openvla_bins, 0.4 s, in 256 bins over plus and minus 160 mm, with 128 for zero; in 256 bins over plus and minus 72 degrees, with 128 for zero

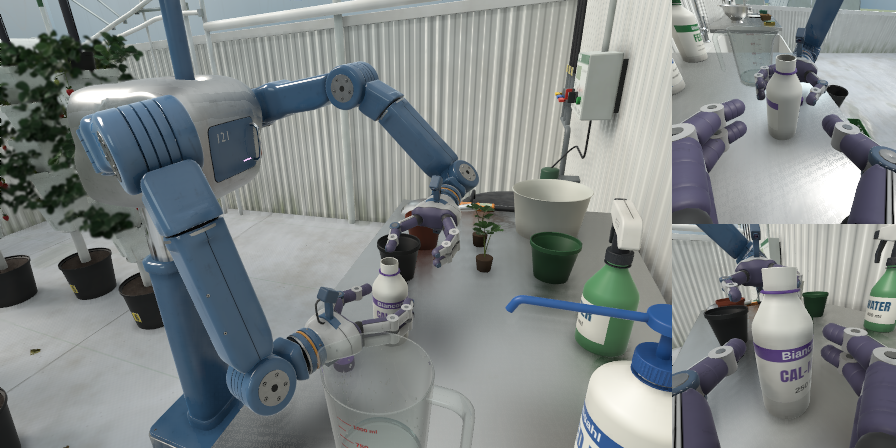R 79 125 640, 75 -32 58, 66 24 -71, 72, tips 0 -46 145, 12 44 146, -12 44 147. L 142 48 708, -51 60 -62, -83 -15 54, 73, tips 0 46 145, 12 -44 146, -12 -44 146. Camera 451, -8 -92 -39

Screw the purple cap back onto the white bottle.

97 129 101 128 128 128 131 128 134 129 128 123 128 128 123 128 128 128 128 128 128 128 148 128 128 128 128 128 128 128 128 128
